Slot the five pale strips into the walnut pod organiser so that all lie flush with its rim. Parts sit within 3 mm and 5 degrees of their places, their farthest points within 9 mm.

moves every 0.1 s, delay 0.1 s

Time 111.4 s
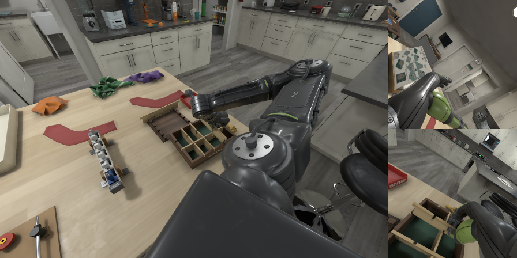C547 R523620367496599515582495557002t514541624i524557625m506558625r490543556l478541551e576550338 L378515265475493597597498525096t515512623i521394624m504394625r487393622l472396602e392584194 E443546

R500506500
R500504499
hold
hold
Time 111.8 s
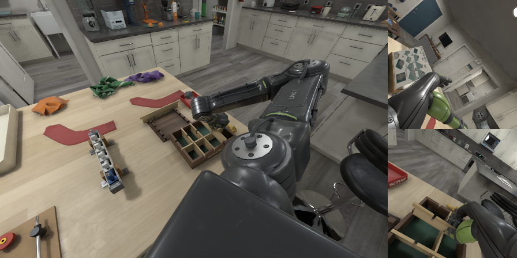C547 R523621367496599515582495557002t514541624i524557625m506558625r490543556l478541551e575550339 L378515266475493597597498525096t515512623i521394624m504394625r487393622l472396602e392584194 E443546

R499503500499502498500t501509497i499495498m500494497
R499505500497503496500t501510497
R498505501495502496500
R498505501495501496500
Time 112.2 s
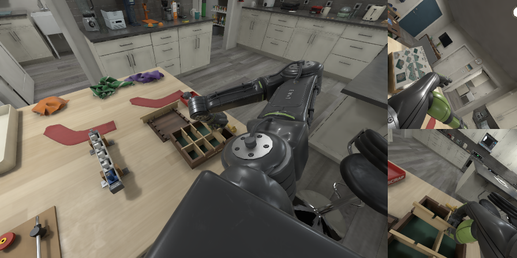C547 R523622368500599512583494555001t514541624i524557625m506557625r490543556l478541551e573551340 L378515266475493597597498525096t515512623i521394624m504394625r487393622l472396602e392584194 E443546

R498506501495500496500
R499507500496500497500
R500509500498500498500
R501512499499500499500
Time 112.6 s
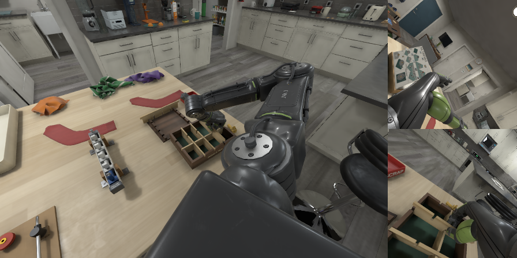C547 R523624368504600505583493555001t515541624i524557625m506557625r490543556l478541551e570553343 L378515266475493597597498525096t515512623i521394624m504394625r487393622l472396602e392584194 E443546

R501509499
hold
R500503498
hold
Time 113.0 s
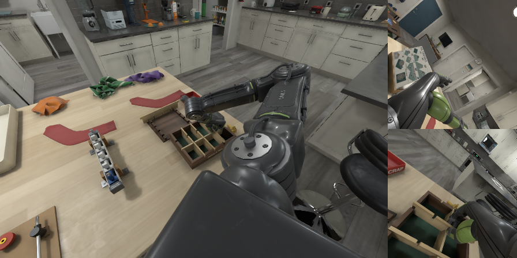C547 R523627369505600505583493555002t514541624i523557625m506557625r490543556l478541551e569554343 L378515266475493597597498525096t515512623i521394624m504394625r487393622l472396602e392584194 E443546

hold
R500502499499499500500
R501502499499498500500
R501504499
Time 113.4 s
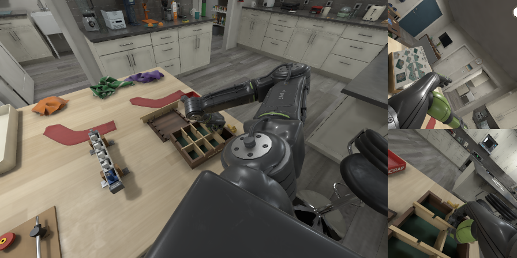C547 R523627369505600504583494556002t514540624i523557625m506557625r490543556l478541551e569554343 L378515266475493597597498525096t515512623i521394624m504394625r487393622l472396602e392584194 E443546

R501506498
R500505499
hold
hold
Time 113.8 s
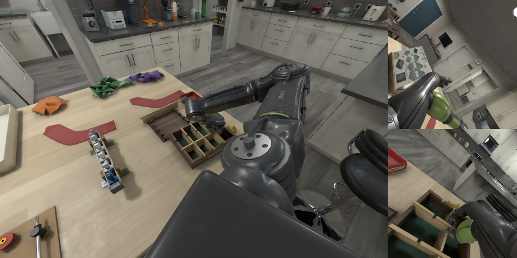C547 R523628369505600504582494556002t514541624i523557625m506557625r490543556l478541551e569554343 L378515266475493597597498525096t515512623i521394624m504394625r487393622l472396602e392584194 E443546

hold
R500501499t501508498i499496499m500496499
Rt500503499i500499499m500499499
Rt500499500i500501500m500501500
Rt500496500i500503500m500503500
R500501498t500494500i500505500m500504500
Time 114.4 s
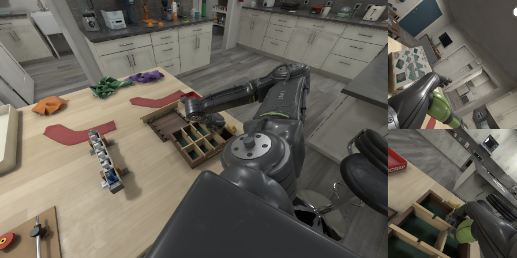C547 R523628369505600504582494556003t514540624i524558625m506558625r490543556l478541551e569554343 L378515266475493597597498525096t515512623i521394624m504394625r487393622l472396602e392584194 E443546

Rt500495500
Ri500501500m500501500
Rt500496501i500498500
Rt500496501
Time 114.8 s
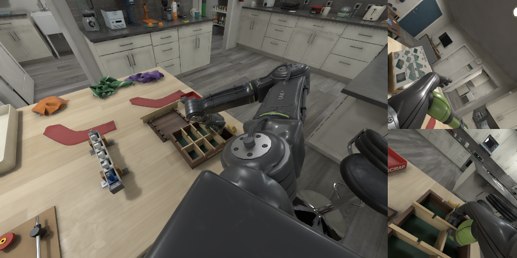C547 R523628368505600504582494556010t514537623i524562625m506562625r490543556l478541551e569554343 L378515266475493597597498525096t515512623i521394624m504394625r487393622l472396602e392584194 E443546

Rt500496501
Rt500496501
Rt500496501
hold
R500500499t500496501
R500495499
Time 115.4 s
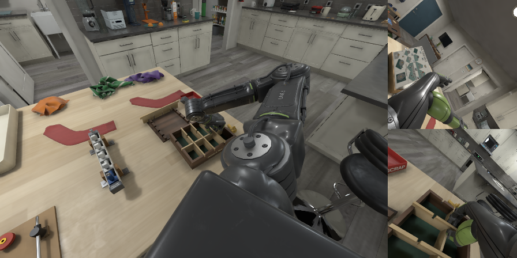C547 R523628368505600504582494556011t514535624i524560625m506562625r490543556l478541551e569554343 L378515265475493597597498525096t515512623i521394624m504394625r487393622l472396602e392584194 E443546

R500490499
R499489499498500503500t500501500
R498491499496501505500t500500499i500501500r500499502l500499501
R494495500t500499500r500499504l500499503
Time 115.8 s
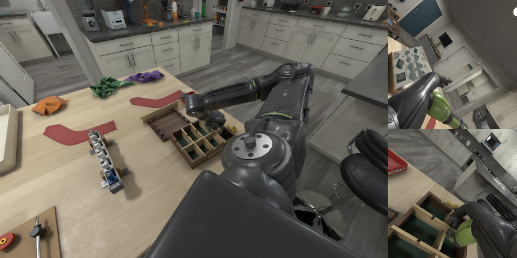C547 R522624368502600501583498556013t514533625i524560625m506562625r490543556l478541551e570553342 L378515265475493597597498525096t515512623i521394624m504394625r487393622l472396602e392584194 E443546

R491499501499500501500t501499500i500502501m500501500r500497505l501497504
R493503501r500499506l501499505
R497505500r500500504
R500505499r500501503l500500503
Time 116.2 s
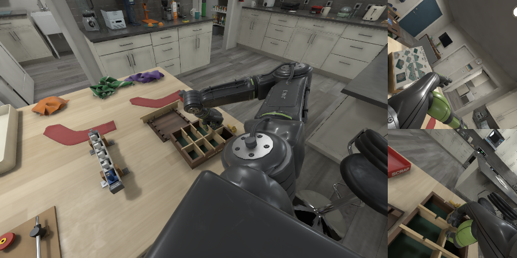C547 R519624369500600500583500556016t515532624i524562626m506562625r490540562l479539556e569554343 L378515265475493597597498525096t515512623i521394624m504394625r487393622l472396602e392584194 E443546

R500505498r500500502
R500506498r500500502l500500502
R500507498
Rr500500501
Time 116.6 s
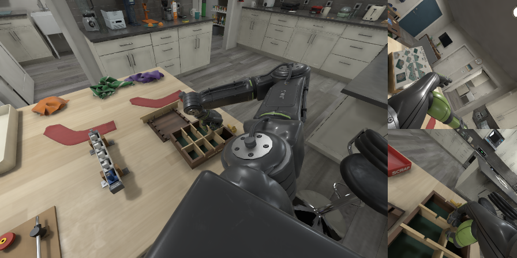C547 R519626369500600500583500556015t515532624i524562626m506562625r490541565l478539559e568554344 L378515265475493597597498525096t515512623i521394624m504394625r487393622l472396602e392584194 E443546

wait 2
Rm500500501
Ri500500499
R501504499
R501506499
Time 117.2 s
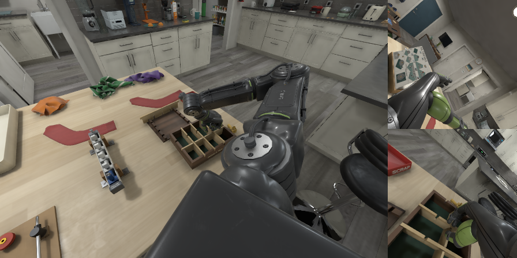C547 R519626369500600500583500556015t515532624i524562625m506562625r490541566l478539559e568554344 L378515266475493597597498525096t515512623i521394624m504394625r487393622l472396602e392584194 E443546

R500507498i500500501
R500506498
R500506499m500502501
R500505499
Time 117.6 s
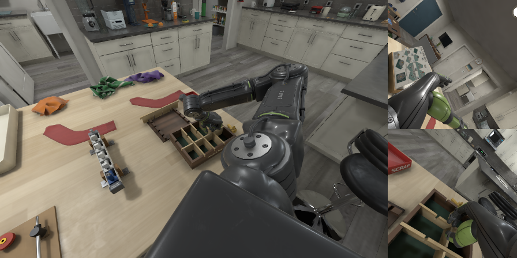C547 R519628369500600500583500556015t515532624i523562626m506562626r490541566l478539559e568555344 L378515266475493597597498525096t515512623i521394624m504394625r487393622l472396602e392584194 E443546

hold
Ri501501500
hold
Ri501502500
R500503499
R500498499
R499490500500499501500
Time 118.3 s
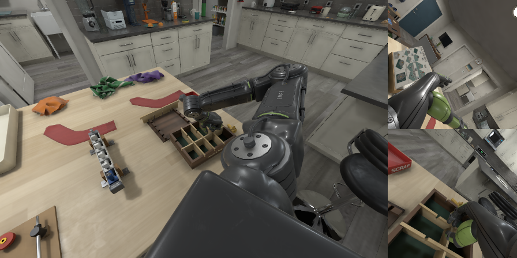C547 R519628369500600500583500556015t515532624i524562625m506562625r490541566l478539559e568555344 L378515266475493597597498525096t515512623i521394624m504394625r487393622l472396602e392584194 E443546

R494481504500495501500
R485477509500489500500i500499500m500499499
R473484517500480500500
R463494525500473500500
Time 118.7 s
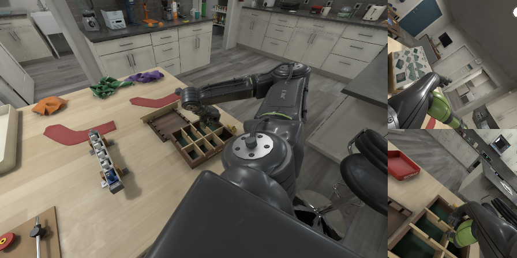C547 R514620373500600500575500566016t515532624i524563625m506563625r490541566l478539559e568554344 L378515265475493597597498525096t515512623i521394624m504394625r487393622l472396602e392584194 E443546

R458499529501470500500
R457500530501469501500
R457500530500468501500
R457500529501468501500
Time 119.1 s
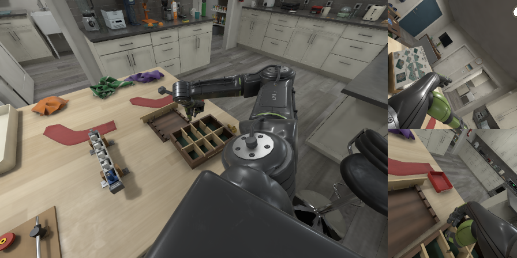C547 R496620386500600499538501592015t515532624i524562625m506562625r490541566l478539559e561558347 L378515265475493597597498525096t515512623i521394624m504394625r487393622l472396602e392584194 E443546

R457500529501468501500e482504508
R456500530501468501500e480502508
R456500530501468501500
R457502529501468501500t500499500
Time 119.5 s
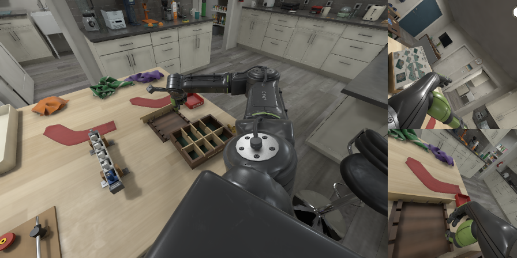C547 R479620398501600499496501600015t515532624i524562625m506562625r490541566l478539559e553560351 L378515265475493597597498525096t515512623i521394624m504394625r487393622l472396602e392584194 E443546

R457504529500468501500
R460506528500470501500
R468507522501477502500
R478506515501484502500
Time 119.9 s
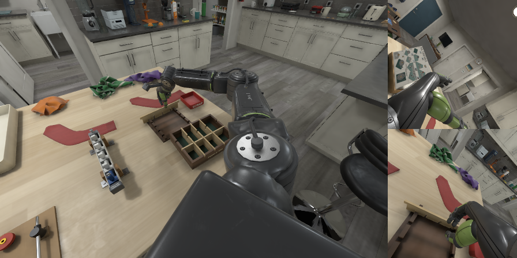C547 R459622413501600499447502585016t515531624i524562625m506562625r490541566l478539559e540564354 L378515265475493597597498525096t515512623i521394624m504394625r487393622l472396602e392584193 E443546

R490504507501492501500
R498503501
hold
hold
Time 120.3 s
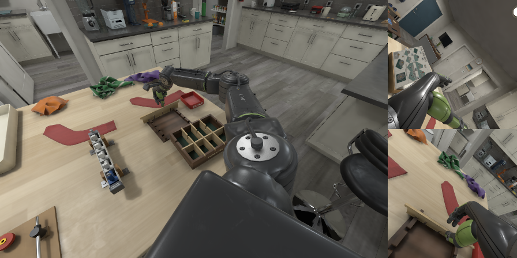C547 R455623416500600499438501579016t515531624i524562625m506562625r490541566l478539559e533566355 L378515265475493597597498525096t515512623i521394624m504394625r487393622l472396602e392584193 E443546

hold
R499500498500499500500
hold
hold
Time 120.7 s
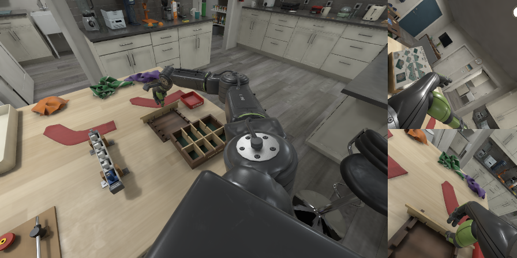C547 R455623416500600499437501578016t515531624i524562625m506562625r490541566l478539559e533566355 L378515265475493597597498525096t515512623i521394624m504394625r487393622l472396602e392584193 E443546

R501500499
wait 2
R501502498500501500500
R501506498
R501511499501501500500
R501514499
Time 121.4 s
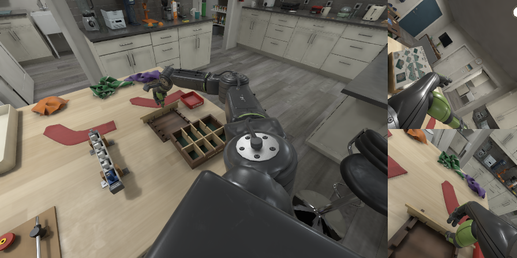C547 R455624416500600499438501579016t515531624i524562625m506562625r490541566l478539559e533566355 L378515265475493597597498525096t515512623i521394624m504394625r487393622l472396602e392584193 E443546

R501515498
R501512498t500505500i499495500m500496500
R501508499
R500503499t500505500i500495500m500495500
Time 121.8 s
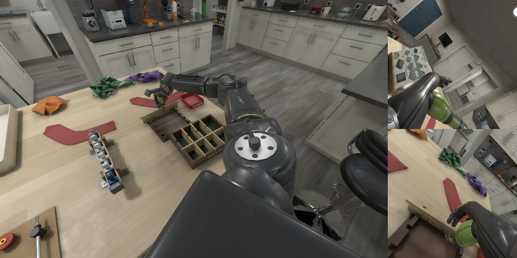C547 R455631416500600500439500579015t515532624i524561625m506562625r490541566l478539559e533568354 L378515265475493597597498525096t515512623i521394624m504394625r487393622l472396602e392584193 E443546

R500501498t500505500i500494500m500495500
Rt500505500i500495500m500495500
Rt500505500i500499500m500501500
Rt500502499i499497499m500499499
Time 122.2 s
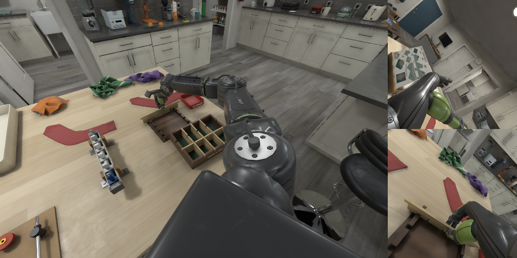C547 R455631416500600500439500579004t515537625i524556626m506557626r490541566l478539559e532569354 L378515265475493597597498525096t515512623i521394624m504394625r487393622l472396602e392584193 E443546

Rt501506497i499495498m500496498r500500499
Rt501509496i498492497m500493497r500500497l501500497
R501497499t501510496
R501492499r500500497
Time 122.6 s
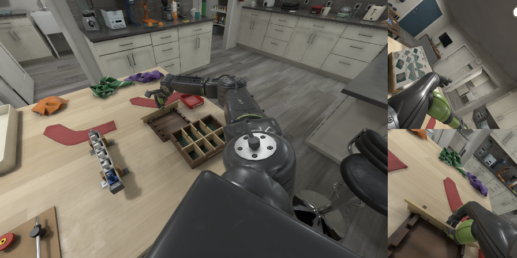C547 R455631416500600500439500579002t515539624i524556626m507556625r490541565l479539559e532569354 L378515265475493597597498525096t515512623i521394624m504394625r487393622l472396602e392584193 E443546

R501480499m499495498r500500497l501500498
R500466498i499493498l501500498e503485502
R501460498500499500500r500500497l500500498
R502463496500496500500
